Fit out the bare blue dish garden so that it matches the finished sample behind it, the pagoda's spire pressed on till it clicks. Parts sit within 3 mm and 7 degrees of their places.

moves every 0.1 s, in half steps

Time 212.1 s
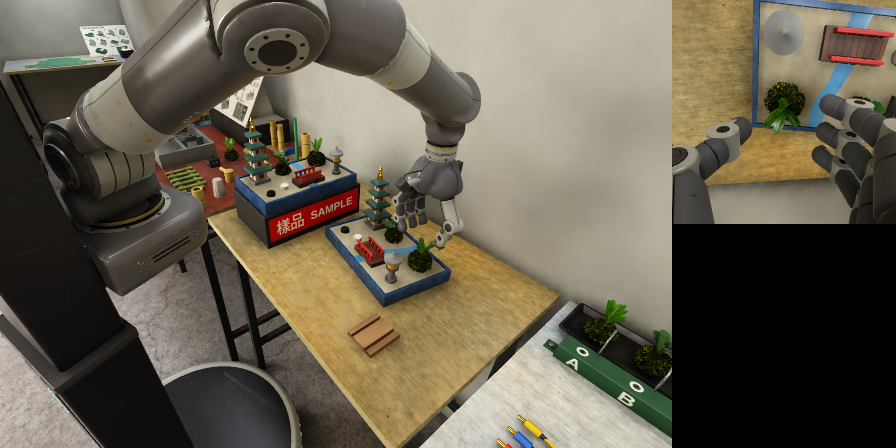C535 R551614407500600500451500587065t500455676i530543678m500544678r470543678e485506345

R500538500e513524496
R500560500e520534497
R499568501e523538500
R499562501
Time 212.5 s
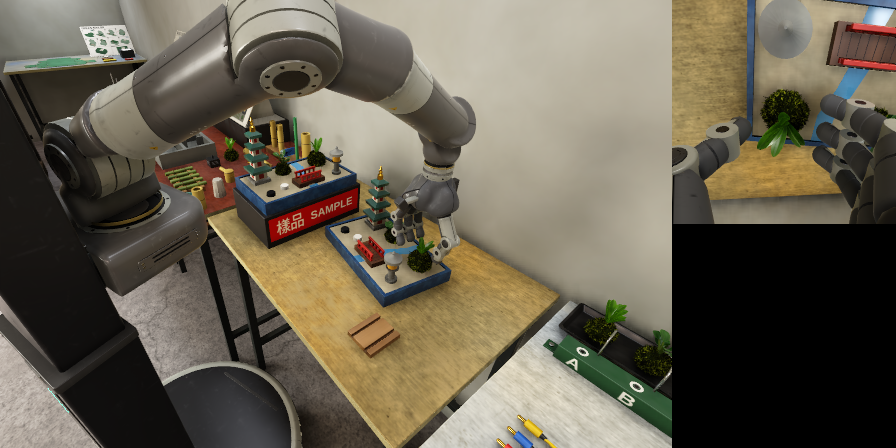C535 R551626407500600500450500587066t500455676i530544678m500544678r470544678e489513344

R500550500
R500532500
R500516500t500507500i500493500m500493500r500493500
R500506500t500512500i500488500m500488500r500488500
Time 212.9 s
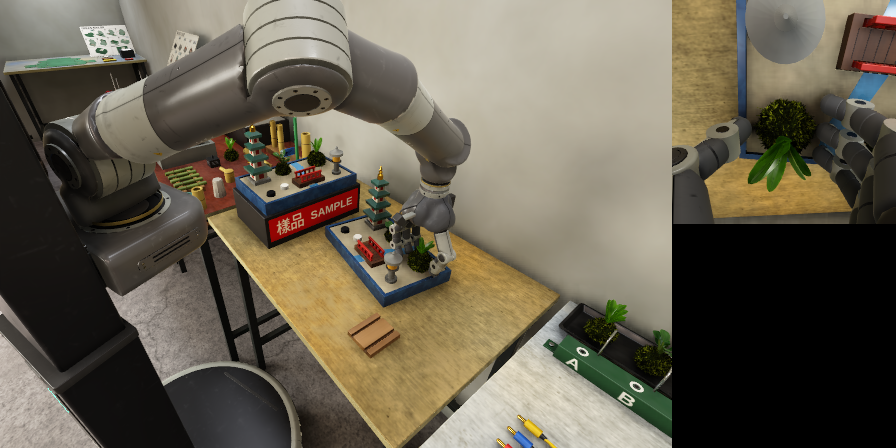C535 R551634407500600500450500587064t500456676i530542678m500543678r470543678e491517345

R500502500t500512500i500488500m500488500r500488500
Rt500503500i500499500m500499500r500499500
Rt500502500i500501500m500501500r500501500
Rt500502499i500501499m500499499
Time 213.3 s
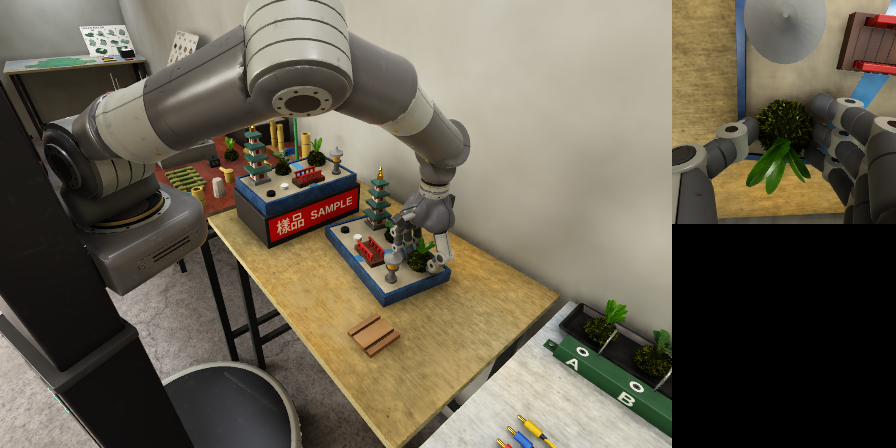C535 R551634407500600500450500587048t500464676i530535678m500536678r470535678e491517345

Rt500505499i500497500m500496500r500497500
Ri500497500
Rm500496500
R500500500500504500500i500498499m500495499r500498499
R500500500500510500500t500504500i500498500
